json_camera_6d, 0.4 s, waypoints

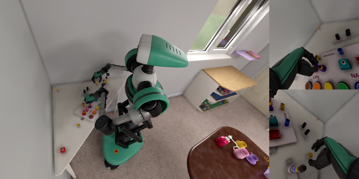R -408 -86 1323, -25 69 68, -91 7 -40, 35, tips 15 22 124, 24 72 125, 6 71 125, -10 40 66, -21 39 60. L -402 113 1092, -28 67 69, 96 21 20, 4, tips 15 -36 124, 24 -54 126, 6 -57 126, -10 -41 60, -22 -41 55. Base. Camera 1019, 23 -68 -70
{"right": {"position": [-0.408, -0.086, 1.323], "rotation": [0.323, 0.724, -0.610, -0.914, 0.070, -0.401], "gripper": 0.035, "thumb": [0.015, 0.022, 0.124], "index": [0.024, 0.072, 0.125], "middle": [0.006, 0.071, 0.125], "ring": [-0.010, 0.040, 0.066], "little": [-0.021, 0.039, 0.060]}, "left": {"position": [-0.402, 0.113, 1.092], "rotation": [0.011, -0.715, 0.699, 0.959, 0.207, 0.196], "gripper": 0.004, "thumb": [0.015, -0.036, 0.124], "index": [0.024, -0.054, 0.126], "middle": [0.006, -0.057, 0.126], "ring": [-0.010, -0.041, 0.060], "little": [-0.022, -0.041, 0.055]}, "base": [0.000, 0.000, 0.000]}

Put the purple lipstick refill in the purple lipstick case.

{"right": {"position": [-0.409, -0.086, 1.322], "rotation": [0.325, 0.726, -0.606, -0.912, 0.072, -0.403], "gripper": 0.035, "thumb": [0.015, 0.022, 0.124], "index": [0.024, 0.072, 0.125], "middle": [0.006, 0.071, 0.125], "ring": [-0.010, 0.040, 0.066], "little": [-0.021, 0.040, 0.059]}, "left": {"position": [-0.403, 0.114, 1.093], "rotation": [0.015, -0.715, 0.698, 0.958, 0.210, 0.195], "gripper": 0.000, "thumb": [0.016, -0.042, 0.122], "index": [0.024, -0.052, 0.126], "middle": [0.006, -0.054, 0.124], "ring": [-0.010, -0.041, 0.060], "little": [-0.021, -0.040, 0.055]}, "base": [0.000, 0.000, 0.000]}
